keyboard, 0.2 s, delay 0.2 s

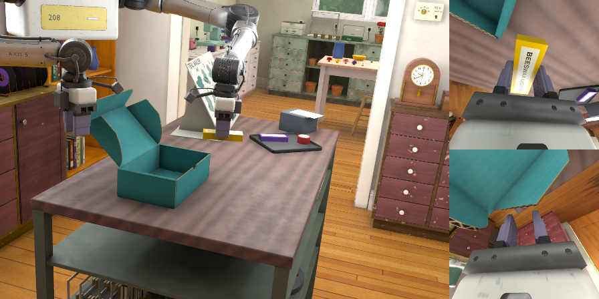R -324 339 1128, 0 100 0, 70 0 -71, 30. L 24 382 1362, 0 100 0, -2 0 100, 39. Base. Camera 1371, 3 31 95, 100 -8 0

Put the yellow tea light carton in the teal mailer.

L> a41 f3 s52 e5 x4
